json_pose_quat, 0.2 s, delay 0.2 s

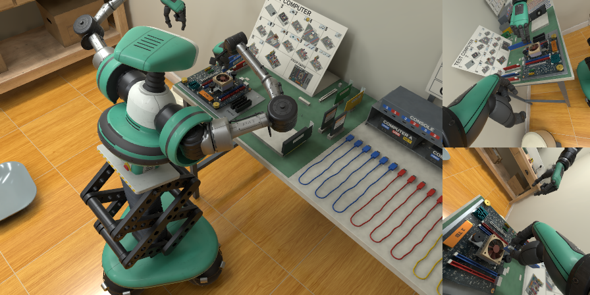R 472 63 979, 30 4 -95, 3 100 6, 1, tips 15 39 125, 25 54 126, 7 55 126, -10 43 56, -22 42 51. L 457 366 1024, -1 0 -100, -49 87 0, 28, tips 15 -17 124, 15 -77 126, 7 -43 74, -10 -40 66, -21 -39 59. Base. Camera -412 -952 1964, 43 51 -74, 76 -65 -1
{"right": {"position": [0.472, 0.063, 0.979], "rotation": [0.151, 0.020, 0.988, 0.025], "gripper": 0.001, "thumb": [0.015, 0.039, 0.125], "index": [0.025, 0.054, 0.126], "middle": [0.007, 0.055, 0.126], "ring": [-0.010, 0.043, 0.056], "little": [-0.022, 0.042, 0.051]}, "left": {"position": [0.457, 0.366, 1.024], "rotation": [0.003, 0.254, -0.967, 0.001], "gripper": 0.028, "thumb": [0.015, -0.017, 0.124], "index": [0.015, -0.077, 0.126], "middle": [0.007, -0.043, 0.074], "ring": [-0.010, -0.040, 0.066], "little": [-0.021, -0.039, 0.059]}, "base": [0.000, 0.000, 0.000]}

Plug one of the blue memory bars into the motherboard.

{"right": {"position": [0.415, 0.019, 0.950], "rotation": [0.175, 0.028, 0.984, 0.028], "gripper": 0.000, "thumb": [0.017, 0.056, 0.118], "index": [0.022, 0.043, 0.122], "middle": [0.006, 0.048, 0.122], "ring": [-0.010, 0.044, 0.056], "little": [-0.021, 0.041, 0.051]}, "left": {"thumb": [0.015, -0.016, 0.124], "little": [-0.022, -0.039, 0.059]}}
